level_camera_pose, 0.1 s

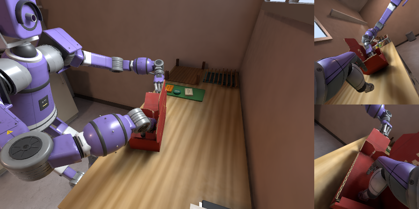R -58 535 481, 1 100 1, 30 -1 95, 41, tips 15 7 124, 15 83 125, 7 43 74, -10 40 66. L -8 475 752, 1 86 -50, 0 50 86, 28, tips 15 -17 125, 15 -76 125, 6 -44 74, -10 -40 66. Base. Camera 1372, -1 59 81, 100 2 0
R485634370501600501530499595041t500500500i500500500m500500500r500500500 L498619438501586450500550586028t500500500i500500500m500500500r500500500 B500500500

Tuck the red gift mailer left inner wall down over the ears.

R485638370500600500530500596038t499505500i499504500 L497615431498587450502550587030t500501500i500499500
